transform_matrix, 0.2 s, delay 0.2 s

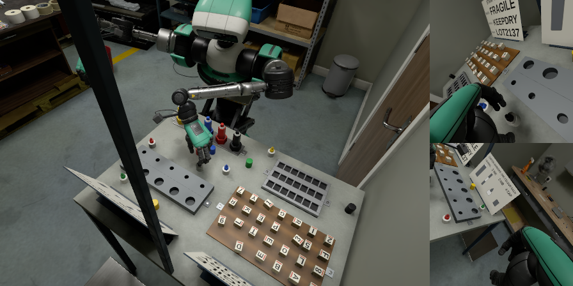R 549 -308 1062, 0 0 -100, 90 43 0, 17, tips 15 24 124, 15 69 125, 6 43 74, -10 40 66, -22 39 60. L 586 116 928, 0 0 -100, -43 -90 0, 46, tips 15 -16 125, 24 -77 125, 7 -78 125, -10 -40 66, -21 -39 60. Base. Camera 1084 399 1639, -61 -26 -75, -43 90 3
right matrix: -0.428 0.904 0.002 0.549 0.904 0.428 0.003 -0.308 0.002 0.003 -1.000 1.062; gripper: 0.017; thumb: 0.015 0.024 0.124; index: 0.015 0.069 0.125; middle: 0.006 0.043 0.074; ring: -0.010 0.040 0.066; little: -0.022 0.039 0.060
left matrix: 0.904 -0.428 -0.001 0.586 -0.428 -0.904 0.000 0.116 -0.001 0.001 -1.000 0.928; gripper: 0.046; thumb: 0.015 -0.016 0.125; index: 0.024 -0.077 0.125; middle: 0.007 -0.078 0.125; ring: -0.010 -0.040 0.066; little: -0.021 -0.039 0.060
base: 0.000 0.000 0.000

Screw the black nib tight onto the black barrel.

right matrix: -0.428 0.904 0.001 0.549 0.904 0.428 0.003 -0.309 0.002 0.002 -1.000 1.062; middle: 0.006 0.044 0.075; ring: -0.010 0.040 0.065; little: -0.021 0.039 0.060
left matrix: 0.906 -0.424 0.001 0.587 -0.424 -0.906 -0.004 0.118 0.003 0.003 -1.000 0.926; index: 0.024 -0.078 0.125; little: -0.021 -0.040 0.060
